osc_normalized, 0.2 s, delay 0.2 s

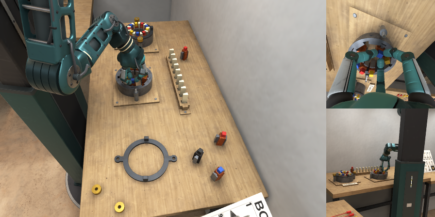R 155 128 85, -5 4 -100, -99 -9 4, 17, tips 0 -17 150, 14 8 151, -15 9 151. Base. Camera 316 -465 665, -3 62 -78, 99 11 5

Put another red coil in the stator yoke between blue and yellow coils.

[0.099, -0.003, 0.064, 0.002, 0.000, -0.190, 0.68, 0.000, -0.017, 0.010, 0.016, 0.010, 0.006, -0.016, 0.010, 0.006, 0.000, 0.000, 0.000]
